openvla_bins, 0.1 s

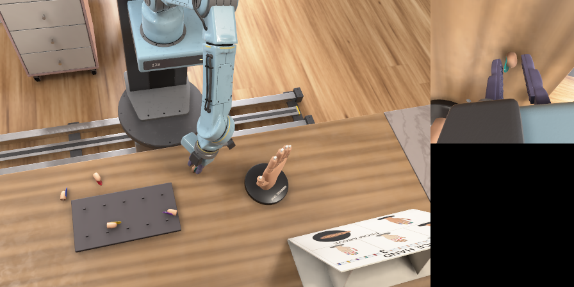R -52 76 1221, -28 63 72, -68 -66 31, 24. Base. Camera 1129, 10 -49 -87

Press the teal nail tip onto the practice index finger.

128 129 130 128 128 128 86 128 128 128
